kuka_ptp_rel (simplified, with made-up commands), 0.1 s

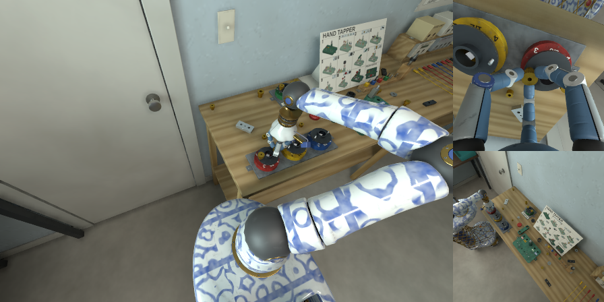R joints 105 59 94 126 -63 75 -58, 334 -217 81, 1 -1 -100, 22 97 -1, 19, tips 0 -16 145, 17 9 145, -15 10 146. Torso joints 522. Base. Head -22 55. Camera 7 124 676, 53 -21 -82, -37 -93 0

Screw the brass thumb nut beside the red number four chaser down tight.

PTP_REL {A1 -0.04, A2 -2.57, A3 -1.36, A4 0.06, A5 1.54, A6 -2.17, A7 10.66}
GRIP(3.8)
SET_thumb({thumb_x 0.0, thumb_y 1.2, thumb_z -1.1})
SET_index({index_x -2.0, index_y -0.3, index_z -1.1})
SET_middle({middle_x 1.4, middle_y -0.8, middle_z -1.2})
